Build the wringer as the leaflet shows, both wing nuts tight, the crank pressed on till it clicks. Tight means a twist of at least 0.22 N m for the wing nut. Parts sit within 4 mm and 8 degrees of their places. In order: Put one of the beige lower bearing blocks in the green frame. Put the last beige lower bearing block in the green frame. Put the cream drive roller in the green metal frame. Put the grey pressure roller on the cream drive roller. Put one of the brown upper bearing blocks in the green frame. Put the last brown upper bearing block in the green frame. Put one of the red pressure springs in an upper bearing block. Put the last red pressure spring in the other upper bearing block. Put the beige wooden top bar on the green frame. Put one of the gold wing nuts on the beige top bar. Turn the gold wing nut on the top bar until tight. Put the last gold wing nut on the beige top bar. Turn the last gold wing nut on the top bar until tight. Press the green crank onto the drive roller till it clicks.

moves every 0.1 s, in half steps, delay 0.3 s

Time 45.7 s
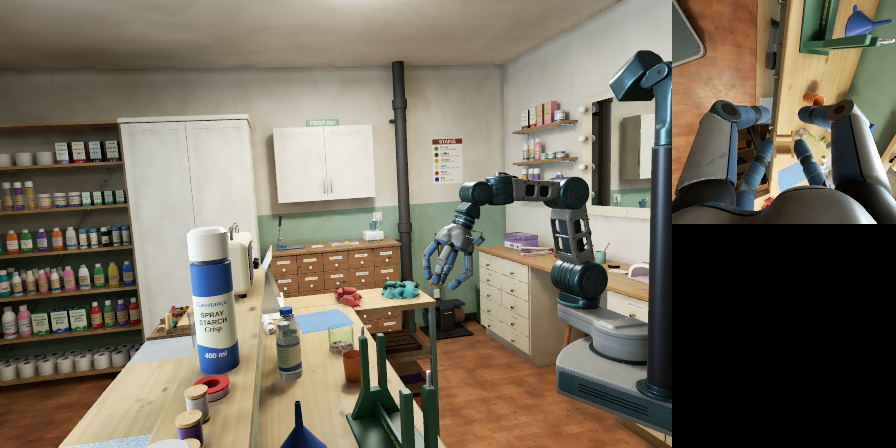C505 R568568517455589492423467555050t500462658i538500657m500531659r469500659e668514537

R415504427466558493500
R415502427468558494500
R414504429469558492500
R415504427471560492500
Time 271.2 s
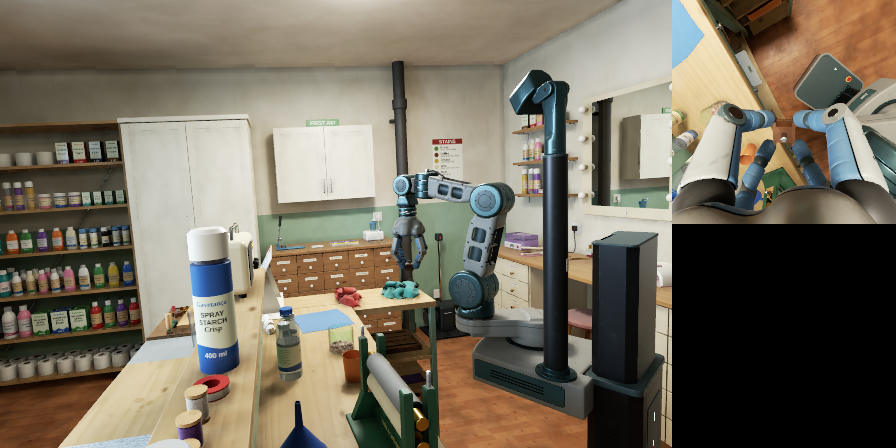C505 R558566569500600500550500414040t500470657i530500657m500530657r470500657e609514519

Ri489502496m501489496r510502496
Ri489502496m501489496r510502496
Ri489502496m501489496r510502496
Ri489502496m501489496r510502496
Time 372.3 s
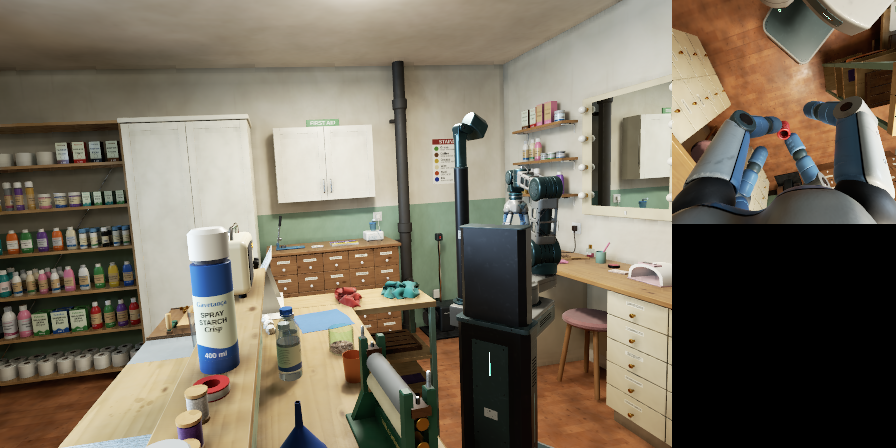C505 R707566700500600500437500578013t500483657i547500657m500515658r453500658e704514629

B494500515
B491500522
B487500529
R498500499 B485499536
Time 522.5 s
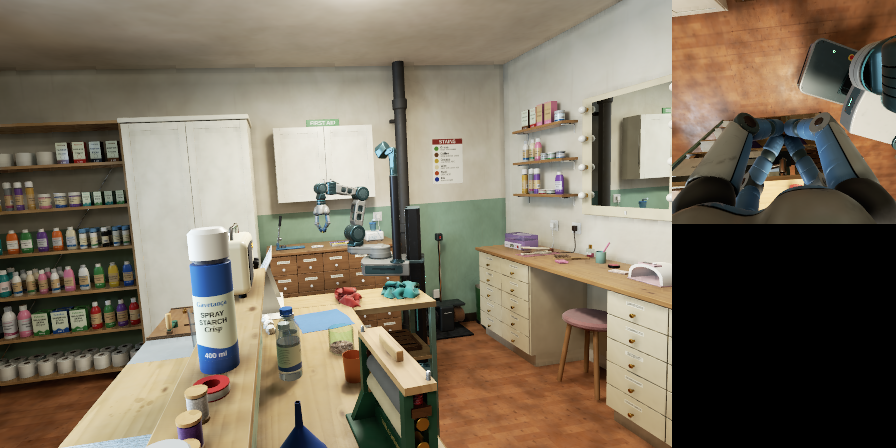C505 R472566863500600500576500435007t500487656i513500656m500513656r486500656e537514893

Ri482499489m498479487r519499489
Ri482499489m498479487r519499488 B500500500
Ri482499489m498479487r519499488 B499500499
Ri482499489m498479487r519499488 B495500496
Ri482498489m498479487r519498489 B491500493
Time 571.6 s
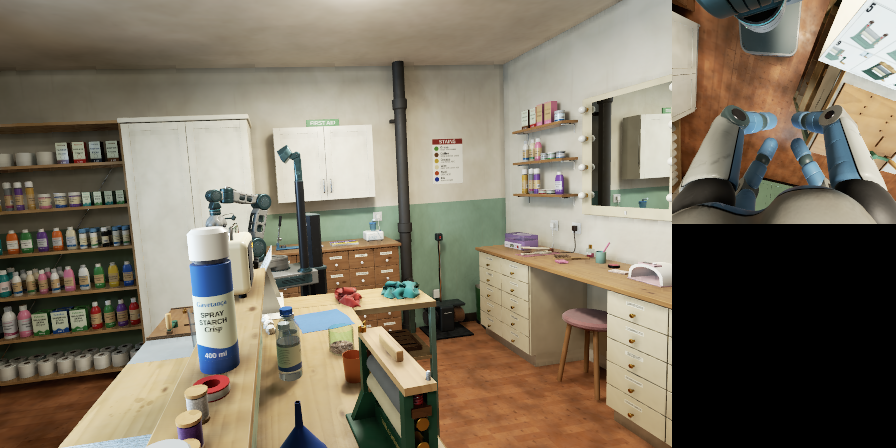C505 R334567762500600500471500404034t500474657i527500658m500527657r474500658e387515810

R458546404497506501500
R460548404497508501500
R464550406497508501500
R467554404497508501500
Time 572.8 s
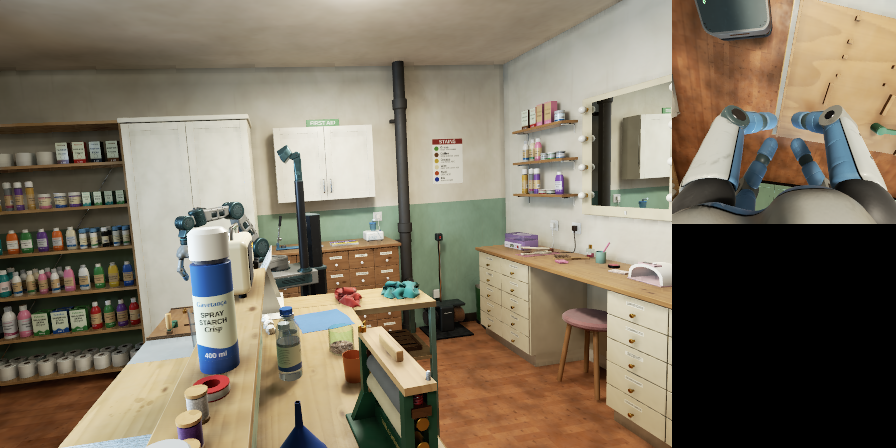C505 R315599707501600501457501410034t500474657i527500658m500527657r474500658e356525764

R497544459497506501500
R496528473497504501500
R497512489
hold
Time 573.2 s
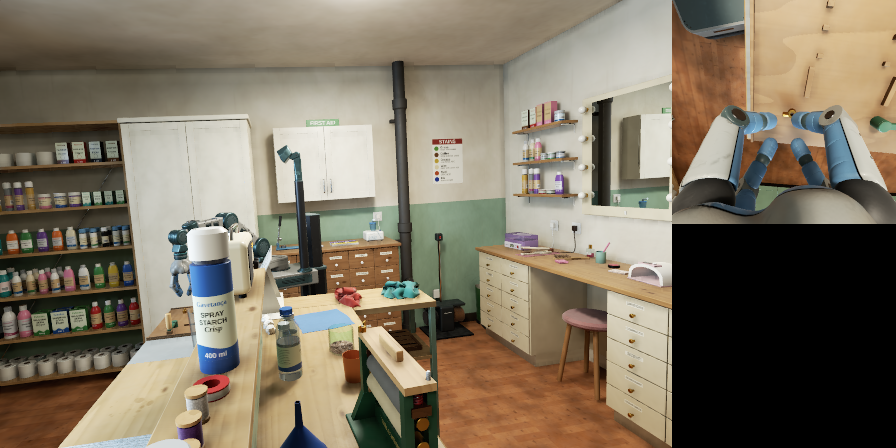C505 R313613692501600501451501413034t500474657i527500658m500527657r474500658e351538751

R500500500
hold
Rt500502500i497500500m500497500r503500500
R499506502500502500500t500503499i494500498m500495498r506500498
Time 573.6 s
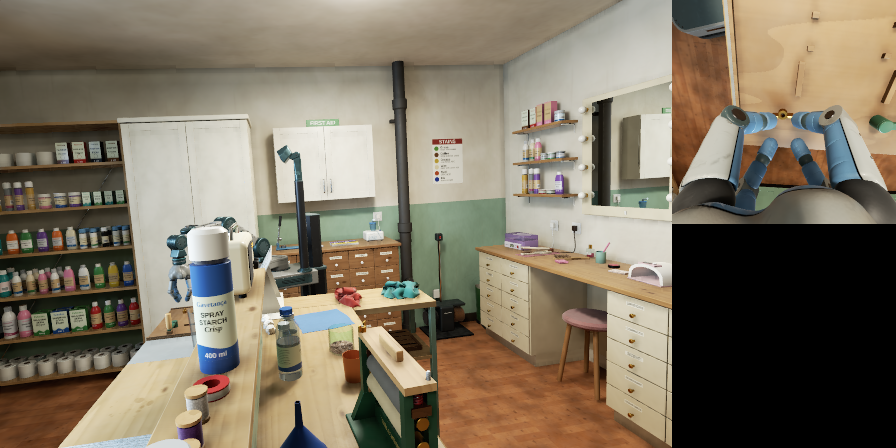C505 R312617688500600500450500414034t500474657i527500658m500527657r474500658e351541748

R499514502t500502500i497500500m500497500r502500500
R499526502502502501500t500504498i493500497m500494497r507500497
R499536502502502501500t500499501i501500501m500502501r499500501
R499540502500502500500t500504499i493500497m500494498r507500497
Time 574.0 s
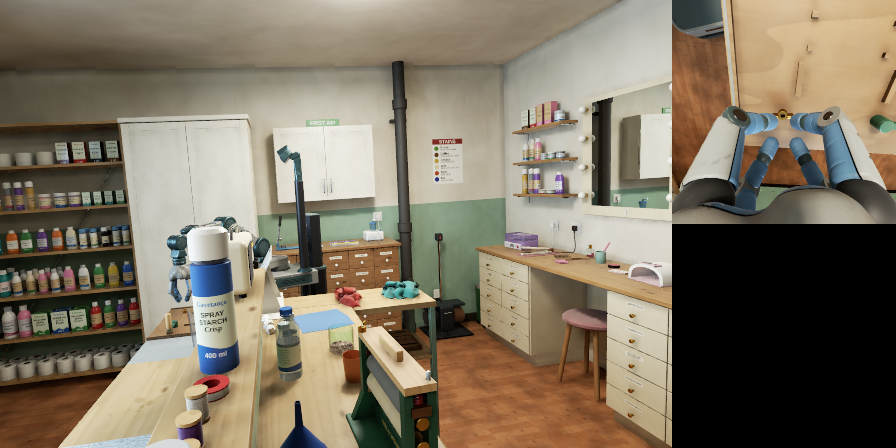C505 R312618688500600500449500414029t500476657i523500657m500524656r477500657e351541749

R499538502t500507497i488500494m500489495r512500494
R499532502t500499500i503500501m500502501r497500501
R500526500t500496502m500506503
R500516500
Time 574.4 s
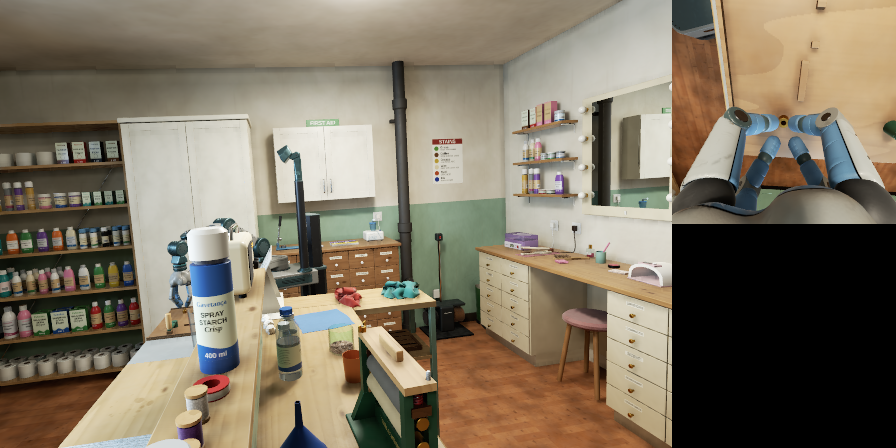C505 R312625689500600500448500415022t500479656i519500655m500520655r482500655e350543747

R500508500
R499504502
hold
hold
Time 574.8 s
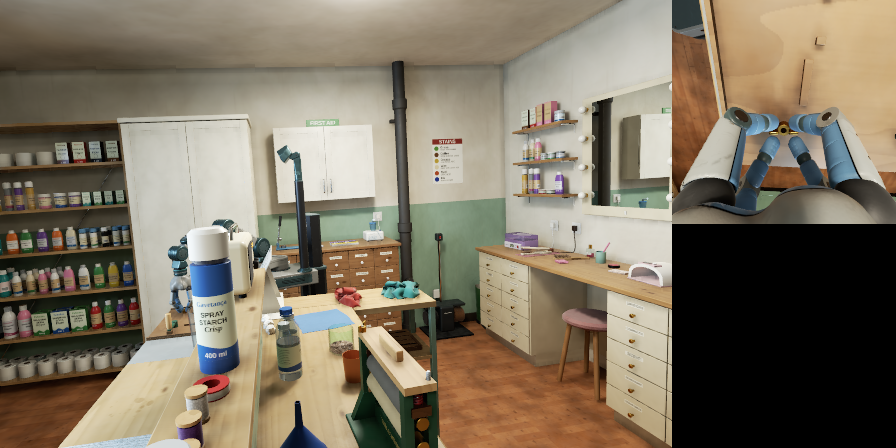C505 R312630689500600500448500415027t500477657i523500657m500523657r478500657e349544747

hold
Rt500505500i496500500m500495500r504500500
hold
Rt500505500i496500500m500495500r504500500
Rt500505500i496500500m500495500r504500500
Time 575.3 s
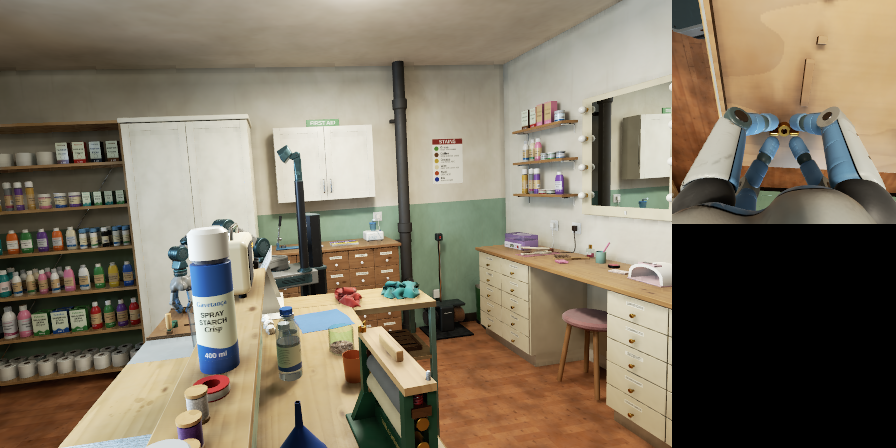C505 R312631689500600500448500415028t500477657i523500657m500523657r477500657e349544747

Rt500505500i496500500m500495500r504500500
Rt500505500i496500500m500495500r504500500
Rt500500499i496500500m500499500r504500500
Rt500499499i498500500m500500499r500500501
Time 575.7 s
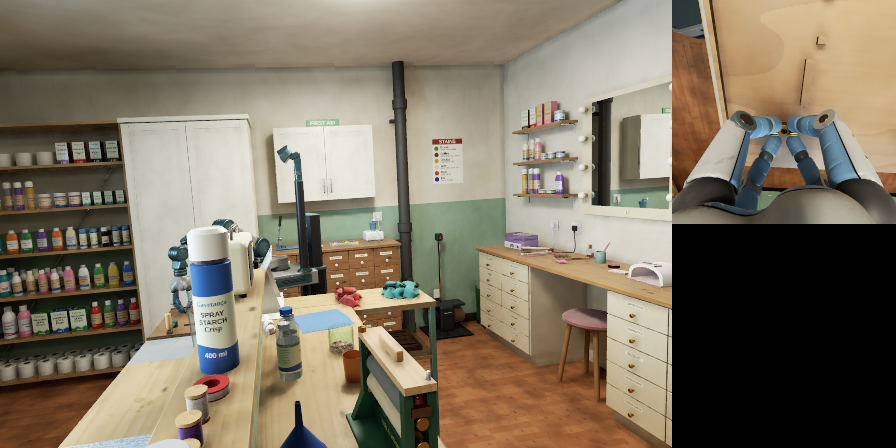C505 R312631689500600500448500415015t500484658i518500657m500517657r482500657e349544747

Rt500507497i492500496m500490495r508500496
Rt500513494i485500491m500482490r516500490
Rt500516492i478500487m500477487r523500486
Ri480500488r521500487
Rr520500488
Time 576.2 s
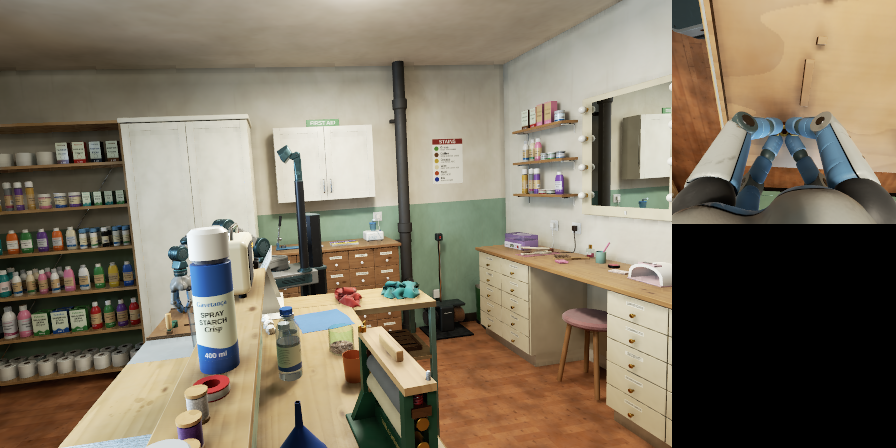C505 R312630689500600500448500415010t500486657i515500657m500515657r485500657e349544747

Ri482500489
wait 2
R500498500
R500494500
R501482504500496500500
R500466513500488500500
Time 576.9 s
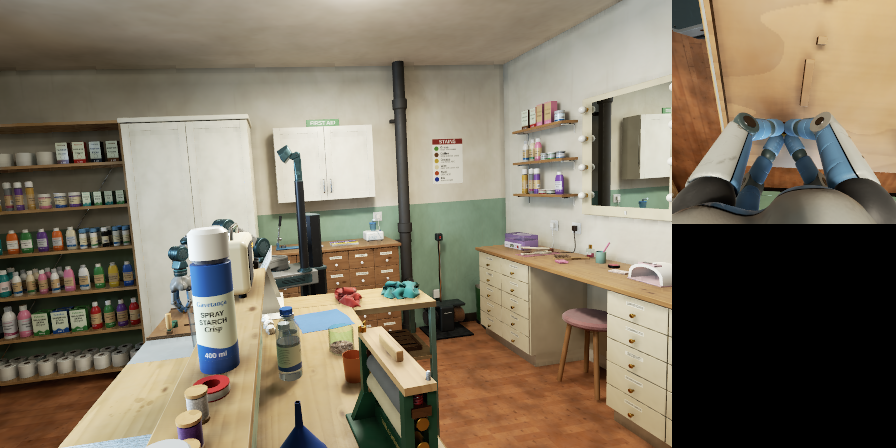C505 R312630689500600500448500415007t500487657i513500656m500513656r486500656e349544747

R501448528500476500500
R503434541500464500500
R505424554500454500500
R508420566500446500500
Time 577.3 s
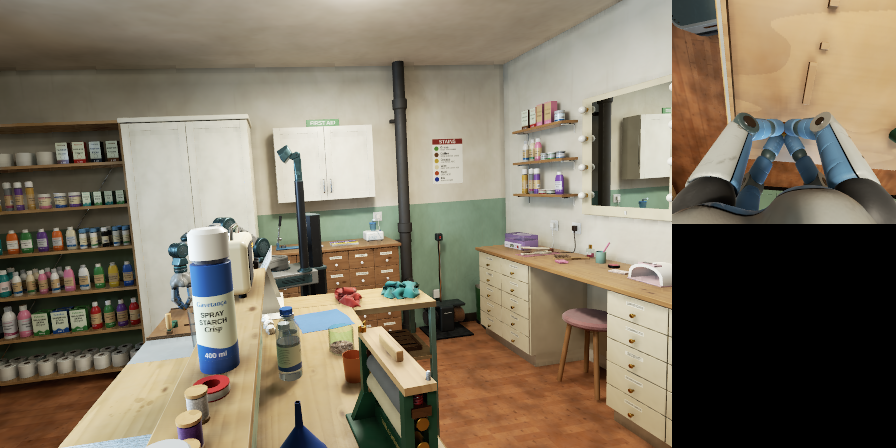C505 R312626691500600500453500412007t500487657i513500656m500513656r486500656e350542748

R509420573502446501500
R514422577503446499500
R518428580503448499500
R521432583503452499500
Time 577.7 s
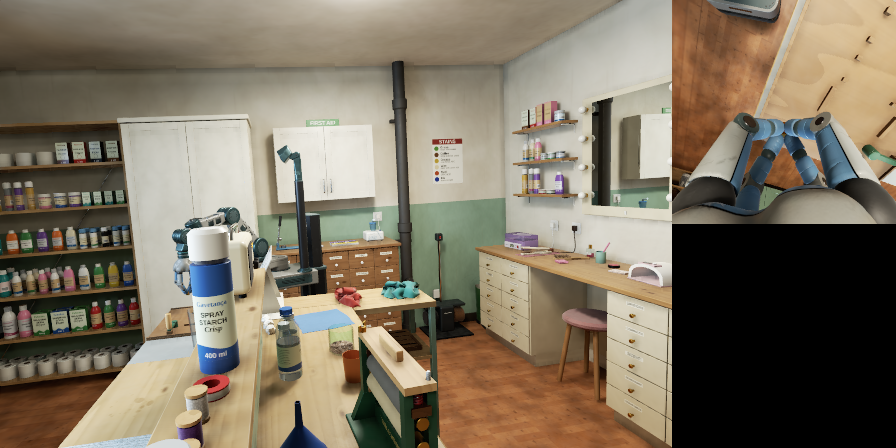C505 R313610703499600499486499401007t500487657i513500656m500513656r486500656e353530759

R524434586503456499500t500515492i483500490r519500489
R526436585501456498500
R528438587501458498500e542476577
R530442588503458499500e544482576
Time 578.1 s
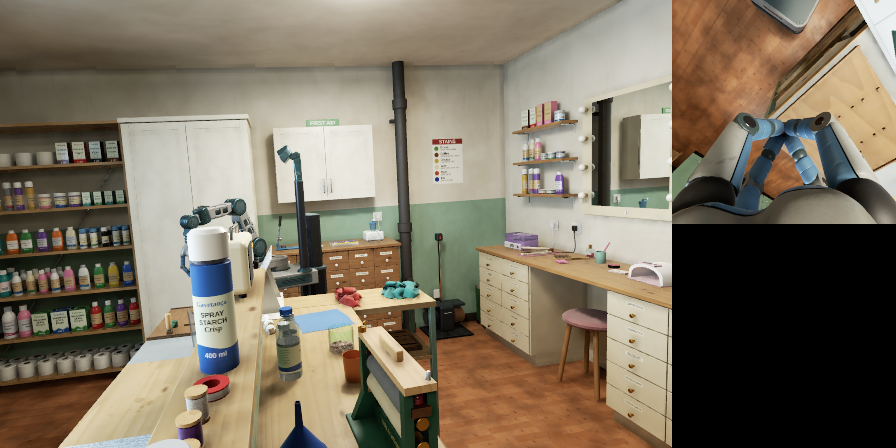C505 R317595719499600500522500402007t500487657i513500656m500513656r486500656e358519775

R534444587503460499500
R536446588503462499500
R537446590503464499500
R539450587503466499500
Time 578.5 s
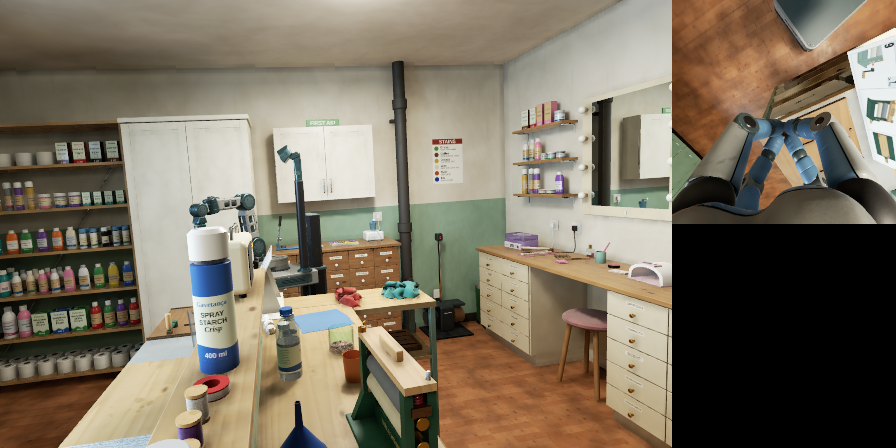C505 R323582738499600499551500414007t500488656i513500656m500513657r486500656e367513793

R535456577503470499500
R529464565503474499500
R521474545503482499500
R514484528503488499500
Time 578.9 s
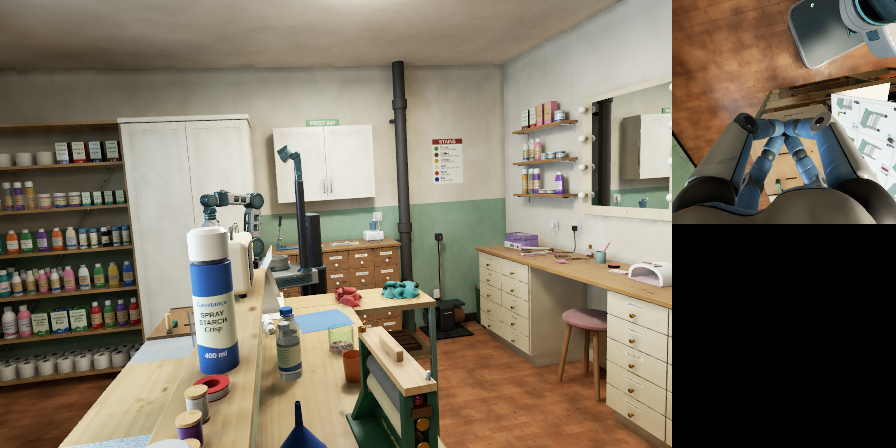C505 R331571756499600499571500430007t500488656i513500656m500513657r486500656e376513810

R506492513
R503496503
hold
hold
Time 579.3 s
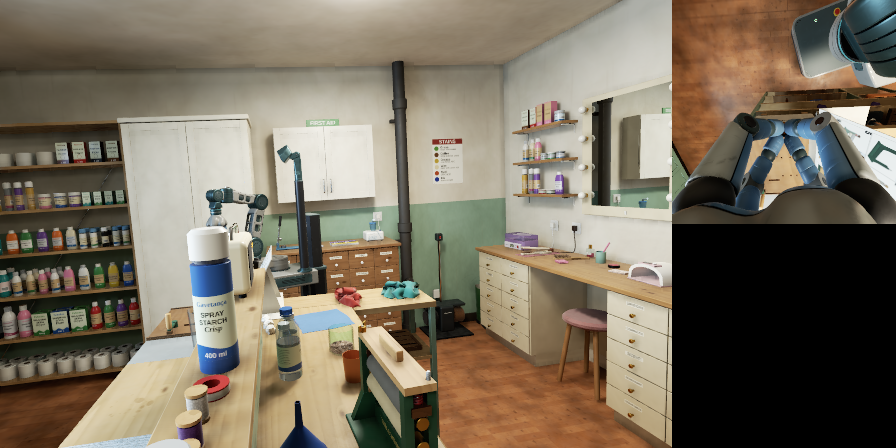C505 R335567765499600500579500439007t500488656i513500656m500513657r486500656e381516819

hold
B496500498
B488500495
B479500491
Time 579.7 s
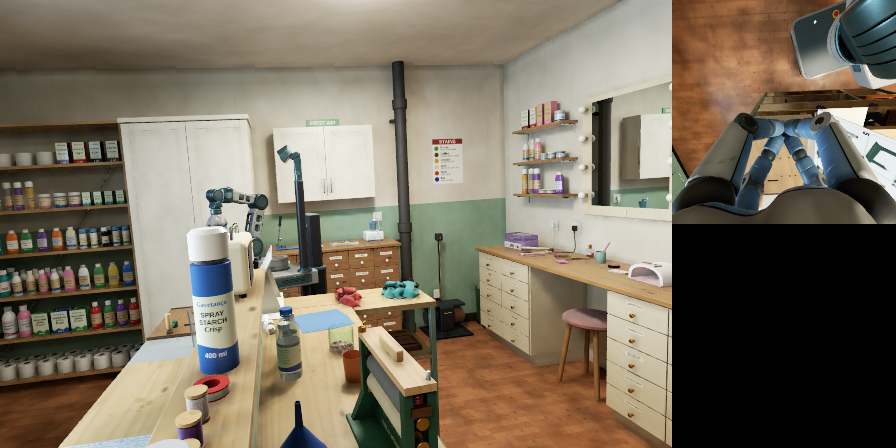C505 R335566765500600500579500439007t500488656i513500656m500513657r486500656e381516819

B471500488
B464501484
B457501481
B450501480
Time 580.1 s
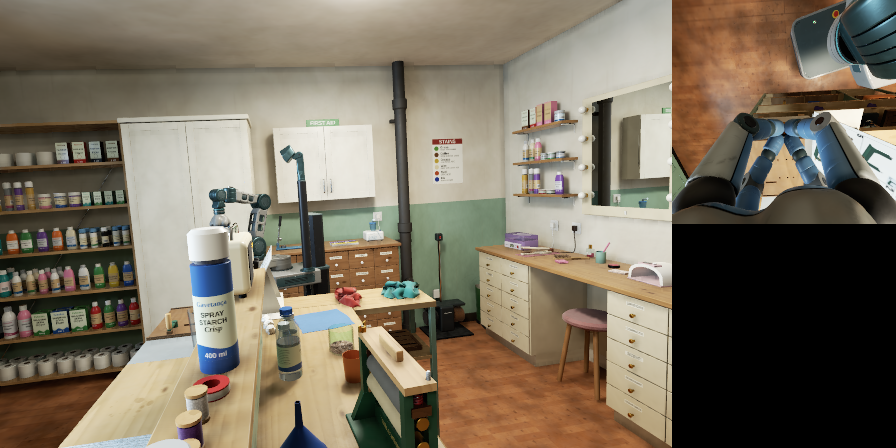C505 R340566769500600500578500438007t500488656i513500656m500513657r486500656e385516821

R501500503 B444501479
Rt500515491i484501491m499478487r518501489 B440501475
B436502473
B432502472
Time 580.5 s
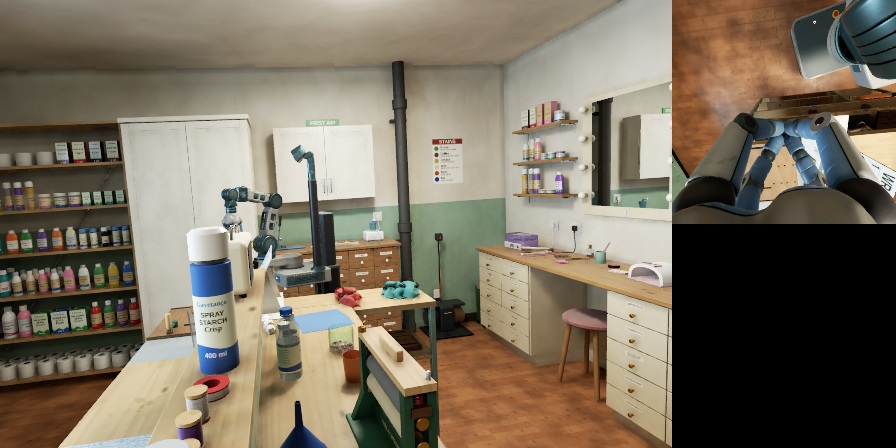C505 R354566781500600500574500433007t500488656i513500656m500513657r486500656e401516830

B430502473
B430502473
B430502472
B431502473
